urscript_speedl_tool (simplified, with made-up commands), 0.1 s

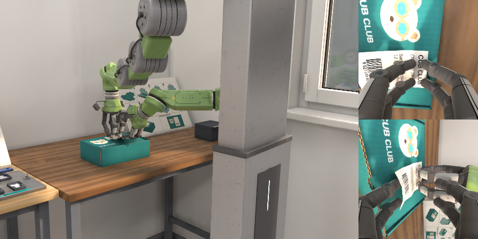R -214 395 1667, -55 57 61, -38 -82 42, 54, tips 19 -35 147, 18 35 147, -18 35 146, -18 -37 147. L -269 433 1725, 3 100 -3, -67 4 74, 6, tips 19 11 146, 18 -11 147, -18 -12 147, -18 12 147. Base. Camera 1324, 0 21 98, 100 -2 0

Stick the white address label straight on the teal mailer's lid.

right: speedl(in_tool([-0.002, -0.011, -0.021, 0.00, 0.00, 0.00]), a=5)
right: rq_move(147)
right: set_thumb([0.000, 0.000, 0.000])
right: set_index([0.000, 0.000, 0.000])
right: set_middle([0.000, 0.000, 0.000])
right: set_ring([0.000, 0.010, 0.002])
left: speedl(in_tool([0.000, 0.000, 0.000, 0.00, 0.00, 0.00]), a=5)
left: rq_move(214)
left: set_thumb([0.000, 0.000, 0.000])
left: set_index([0.000, 0.000, 0.000])
left: set_middle([0.000, 0.000, 0.000])
left: set_ring([0.000, 0.000, 0.000])
set_base([0.000, 0.000, 0.00])
